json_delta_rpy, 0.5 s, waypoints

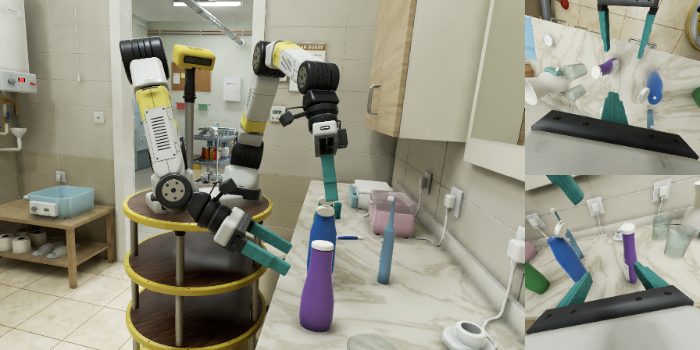R 690 -105 115, 58 69 -44, 77 -64 1, 91. L 722 -16 246, 37 -8 -93, -68 66 -33, 0. Camera 1190 -504 408, -82 55 -19, 55 84 5

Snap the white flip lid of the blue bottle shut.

{"right": {"position": {"x": -69.6, "y": 73.2, "z": 12.1}, "rotation": {"roll": 0.4, "pitch": 0.3, "yaw": 5.5}}, "left": {"position": {"x": -8.5, "y": 8.3, "z": 2.4}, "rotation": {"roll": 0.6, "pitch": 1.1, "yaw": 0.3}}}
